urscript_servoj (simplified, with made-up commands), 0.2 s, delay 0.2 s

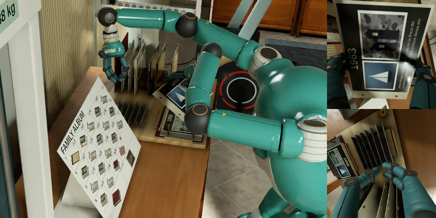R joints 118 68 -83 50 114 -103 44, 598 -361 142, -15 19 -97, 82 -52 -23, 5, tips 0 -12 145, 12 10 146, -12 11 146. L joints 117 7 -59 95 66 -91 69, 363 -256 130, 28 -38 -88, -70 55 -45, 126, tips 0 82 141, 12 -83 141, -12 -82 141. Torso joints 394. Base. Camera 691 1389 1104, -13 -84 -53, -99 12 5
right: servoj([2.0530, 1.1844, -1.4474, 0.8780, 1.9866, -1.8062, 0.7668])
right: rq_move(245)
right: set_thumb([0.000, -0.012, 0.145])
right: set_index([0.012, 0.010, 0.146])
right: set_middle([-0.012, 0.011, 0.146])
left: servoj([2.0498, 0.1150, -1.0282, 1.6593, 1.1522, -1.5805, 1.2120])
left: rq_move(0)
left: set_thumb([0.000, 0.082, 0.141])
left: set_index([0.012, -0.083, 0.141])
left: set_middle([-0.012, -0.082, 0.141])
set_torso([0.394])
set_base([0.000, 0.000, 0.0000])

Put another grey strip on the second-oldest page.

right: servoj([2.0012, 1.1996, -1.4505, 1.0124, 1.8796, -1.6671, 0.6900])
right: rq_move(243)
right: set_thumb([0.000, -0.013, 0.145])
right: set_index([0.012, 0.011, 0.147])
right: set_middle([-0.012, 0.011, 0.147])
left: servoj([2.0705, 0.0323, -1.0030, 1.4587, 1.2968, -1.7121, 1.3000])
left: set_thumb([0.000, 0.068, 0.147])
left: set_index([0.012, -0.072, 0.146])
left: set_middle([-0.012, -0.072, 0.146])
